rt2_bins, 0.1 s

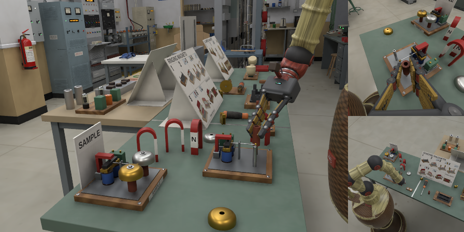R 390 -30 92, 45 62 -64, 81 -58 0, 19. Base. Camera 444 798 400, 21 -93 -31, -98 -20 -5

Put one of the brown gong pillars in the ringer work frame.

0 128 128 123 128 128 128 255 128 128 128
